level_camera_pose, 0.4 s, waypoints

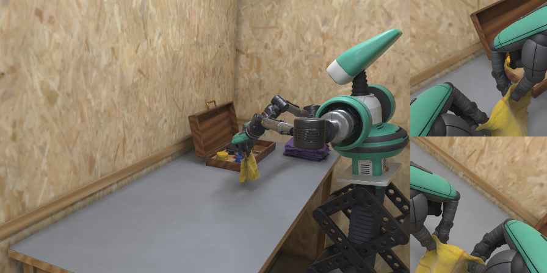R 205 520 1761, -10 97 -21, -98 -7 17, 0, tips 18 43 123, 21 59 127, 8 54 125, -10 43 56, -22 41 51. L 178 534 1689, 14 94 30, 78 8 -62, 0, tips 17 -37 125, 26 -51 126, 5 -46 125, -10 -43 56, -22 -42 51. Base. Camera 690, 1 26 96, 100 -2 0
R551630690490597479402493517000t500500500i500500500m500500500r500500500l500500500 L544633672514594530578508438000t500500500i500500500m500500500r500500500l500500500 B500500500

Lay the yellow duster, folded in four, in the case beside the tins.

R549623699484597480402487517000t501530484i499479492m497485492l501500500 L542623683508597524570512429001t499480492i496511495m500508495
